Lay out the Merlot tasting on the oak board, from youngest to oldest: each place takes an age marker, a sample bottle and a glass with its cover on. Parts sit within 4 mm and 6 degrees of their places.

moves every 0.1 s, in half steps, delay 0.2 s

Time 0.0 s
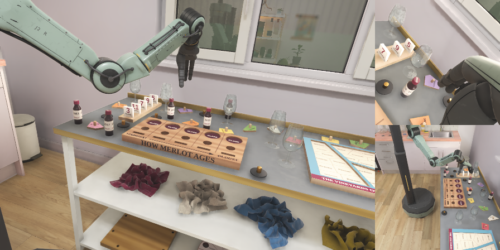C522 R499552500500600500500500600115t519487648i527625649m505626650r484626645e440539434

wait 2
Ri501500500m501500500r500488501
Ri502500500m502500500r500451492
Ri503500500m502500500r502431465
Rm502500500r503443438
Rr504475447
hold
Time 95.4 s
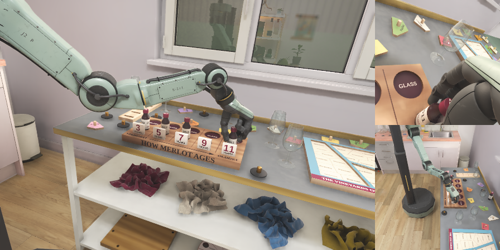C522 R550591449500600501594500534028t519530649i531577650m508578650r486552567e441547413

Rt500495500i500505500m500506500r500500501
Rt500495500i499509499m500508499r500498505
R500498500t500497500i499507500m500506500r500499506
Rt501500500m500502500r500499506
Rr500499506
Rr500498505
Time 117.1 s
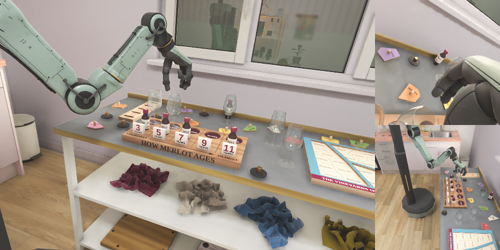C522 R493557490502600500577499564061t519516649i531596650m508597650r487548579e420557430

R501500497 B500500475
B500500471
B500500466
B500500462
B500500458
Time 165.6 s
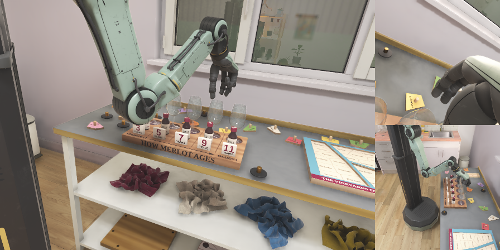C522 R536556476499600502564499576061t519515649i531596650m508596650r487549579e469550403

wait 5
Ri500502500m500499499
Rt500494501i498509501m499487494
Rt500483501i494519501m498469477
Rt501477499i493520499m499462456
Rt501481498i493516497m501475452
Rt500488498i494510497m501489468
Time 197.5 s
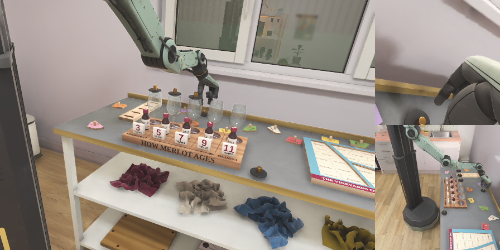C522 R533590554500600500577500564022t519527648i520585650m508552590r487548580e478521453

R500514500t500501501i500498500
R500528500t500504500i500495500
R499538498t500505500i500495500
R500540500t500505500i500494500
R500534500t500504500i501494500
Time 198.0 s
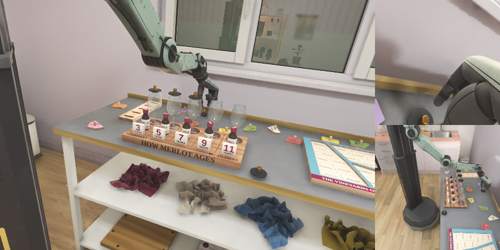C522 R533594554500600500576500564018t519530649i520581650m508552589r487548580e478521453

R500522500t500504500i501494500
R500510500t500504500i501494500
Rt500504500i500495500
R499500498t500504500i500494500
Rt500504500i501494500
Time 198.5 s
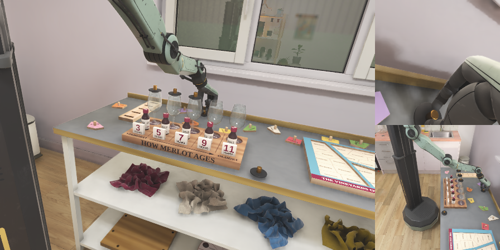C522 R533601554500600500576500564007t519536649i521572650m508552589r487548580e479518456

Rt500502499i500497499
Rt500506498i501493497m500500498r500500498
Rt501511497i502489496m500499496r500500496
Rt501513497i502488496
R500496500t502513496i502488496m500500496r500500496
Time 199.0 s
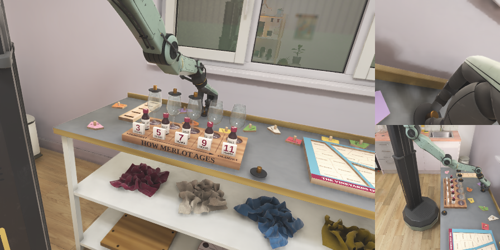C522 R533601553500600500576500564003t519538648i522569650m508552588r487548578e479518455

R501486502m500500496r500500497
R501472502m500500496r500500497
R500454500m500500496r500501497
R499444498
R499458498m500500496r500501497
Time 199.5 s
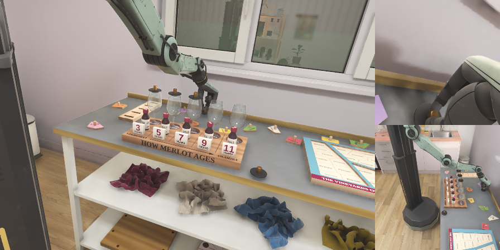C522 R533597554500600500576500564002t519539648i522569650m508552582r487549573e479519454

hold
R500512500t502512497m500501497r500501497
R501520497
R502484489
R500444478502500499500m500501499r500501499
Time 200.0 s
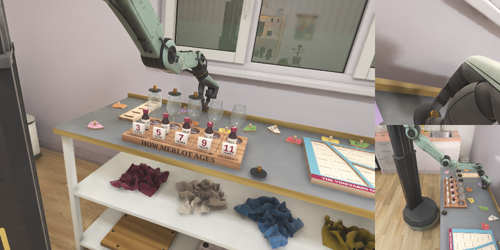C522 R532592553500600500576500565002t519539648i522569650m508553577r487550568e478522452

R500426470
R502428459
R504432449
R504440437
R504444426
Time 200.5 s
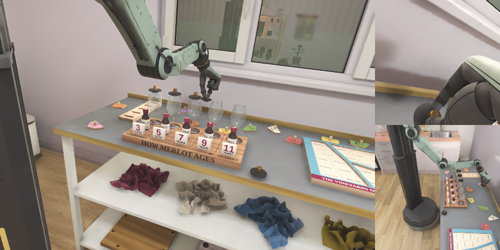C522 R533576546501600502576498564003t519539648i522569650m508554576r487551567e476529445

R504450413
R505454404500500500500
R503462401
R504466398
R506468397
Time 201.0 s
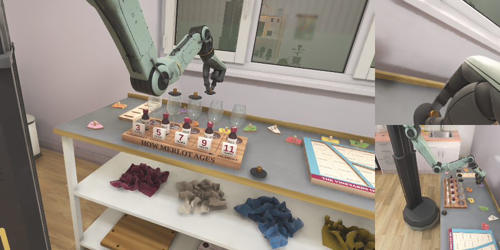C522 R534562523501600503576497564003t519539648i522569650m508554576r487551567e474539432

R504470398
R504472396
R506472395498500501500
R505480400
R505488406
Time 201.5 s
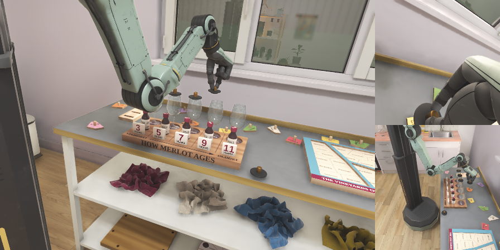C522 R535553495501600503576497564003t519539648i522569650m508554576r487551567e472546416

R503494428
R502498461
R501508485
R500520496
R500518500
